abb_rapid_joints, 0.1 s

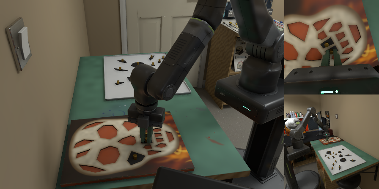R joints -8 55 81 0 44 -37, 601 11 32, 0 0 -100, -71 71 0, 11. Torso joints 465. Base. Camera 911 547 571, -41 -75 -51, -88 48 0
MoveAbsJ [-8.0,55.3,81.1,0.0,43.7,-36.8], vmax, fine, tool0;
g_MoveTo 10.6;
Set_torso [465.2];
Set_base [0.0,0.0,0.0];

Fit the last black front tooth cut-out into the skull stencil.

MoveAbsJ [-8.0,55.5,80.9,0.0,43.7,-36.9], vmax, fine, tool0;
g_MoveTo 25.6;
Set_base [0.0,0.2,0.0];
